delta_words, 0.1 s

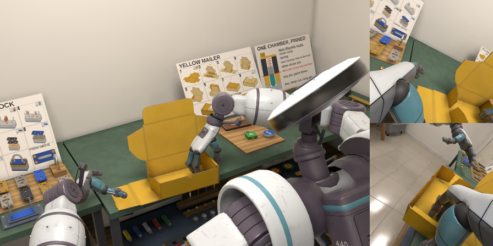R 36 933 1470, 11 99 5, -87 12 -47, 56, tips 21 20 153, 30 96 155, 5 96 154. L -285 873 1288, 77 47 43, 55 -15 -82, 119, tips 22 44 130, 30 -160 130, 6 -160 131. Base. Camera 1849, -2 45 89, 100 5 0

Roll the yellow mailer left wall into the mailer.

R down 6 tipaway 0 open 1t500500500i500500500m500500500 L right 0t500500500i500500500m500500500 B500500500
